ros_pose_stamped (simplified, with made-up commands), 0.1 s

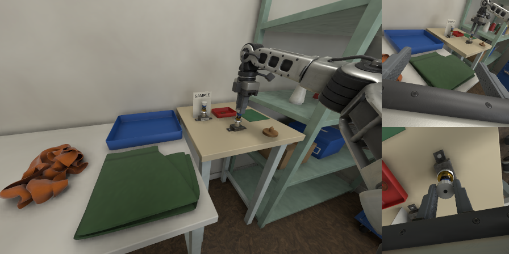R 527 -418 98, 0 0 -100, -97 23 0, 27. L 290 257 183, 64 -76 -7, -76 -65 2, 110. Base. Camera 124 -33 300, 81 -32 -49, -36 -93 0
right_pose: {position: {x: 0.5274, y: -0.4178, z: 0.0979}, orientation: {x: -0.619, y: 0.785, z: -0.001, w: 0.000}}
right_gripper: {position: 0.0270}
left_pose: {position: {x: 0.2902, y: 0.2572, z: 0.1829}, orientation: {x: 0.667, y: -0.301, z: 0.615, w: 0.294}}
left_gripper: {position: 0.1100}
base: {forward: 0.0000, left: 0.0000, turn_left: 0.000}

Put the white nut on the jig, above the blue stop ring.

right_pose: {position: {x: 0.5276, y: -0.4178, z: 0.0969}, orientation: {x: -0.399, y: 0.917, z: -0.001, w: 0.000}}
right_gripper: {position: 0.0176}
left_pose: {position: {x: 0.2904, y: 0.2571, z: 0.1829}, orientation: {x: 0.667, y: -0.301, z: 0.615, w: 0.294}}
base: {forward: -0.0001, left: 0.0000, turn_left: 0.000}
